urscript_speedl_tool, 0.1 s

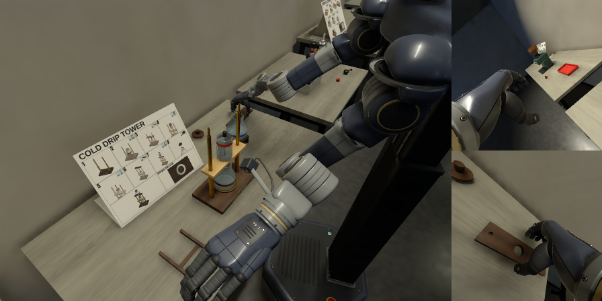R 80 773 1195, -2 100 1, -85 -3 52, 74, tips 15 2 124, 21 91 125, 4 92 125, -13 92 121, -28 93 108. L -27 444 176, -39 88 -29, 68 48 55, 74, tips 15 -2 124, 21 -91 126, 4 -92 125, -12 -92 122, -28 -93 107. Base. Camera 794, 0 66 75, 100 0 0

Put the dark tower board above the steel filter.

speedl(in_tool([0.002, 0.005, 0.072, 0.01, 0.00, -0.08]), a=5) # right
rq_move(58) # right
set_thumb([0.000, 0.000, 0.000]) # right
set_index([0.000, 0.000, 0.000]) # right
set_middle([0.000, 0.000, 0.000]) # right
set_ring([0.000, 0.000, 0.000]) # right
set_little([0.000, 0.000, 0.000]) # right
speedl(in_tool([0.000, 0.000, 0.000, 0.00, 0.00, 0.00]), a=5) # left
rq_move(58) # left
set_thumb([0.000, 0.000, 0.000]) # left
set_index([0.000, 0.000, 0.000]) # left
set_middle([0.000, 0.000, 0.000]) # left
set_ring([0.000, 0.000, 0.000]) # left
set_little([0.000, 0.000, 0.000]) # left
set_base([0.000, 0.000, 0.00])
